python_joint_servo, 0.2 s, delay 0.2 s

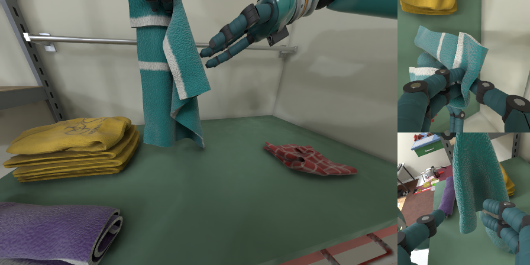R joints 72 47 -39 83 126 -76 47, 481 -27 1109, -21 85 -48, 97 11 -23, 48, tips 0 -33 145, 12 32 147, -12 32 147. L joints 133 52 -93 103 96 -78 -97, 498 63 1187, 51 4 -86, 85 9 51, 2, tips 0 12 144, 12 -7 147, -12 -7 147. Torso joints 482. Base. Head 0 24. Camera 201 0 1072, 91 0 -41, 0 -100 0
right.servo_j([1.254, 0.827, -0.677, 1.455, 2.195, -1.329, 0.828])
right.gripper.move(0.048)
right.move_thumb(0.000, -0.033, 0.145)
right.move_index(0.012, 0.032, 0.147)
right.move_middle(-0.012, 0.032, 0.147)
left.servo_j([2.317, 0.907, -1.631, 1.791, 1.676, -1.358, -1.691])
left.gripper.move(0.002)
left.move_thumb(0.000, 0.012, 0.144)
left.move_index(0.012, -0.007, 0.147)
left.move_middle(-0.012, -0.007, 0.147)
torso.move(0.482)
base.move(0.000, 0.000, 0.000)
head.move(-0.001, 0.418)

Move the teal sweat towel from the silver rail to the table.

right.servo_j([1.247, 0.788, -0.698, 1.473, 2.159, -1.283, 0.844])
right.move_thumb(0.000, -0.033, 0.146)
left.gripper.move(0.000)
left.move_thumb(0.000, 0.004, 0.141)
left.move_index(0.012, 0.001, 0.143)
left.move_middle(-0.012, 0.002, 0.143)
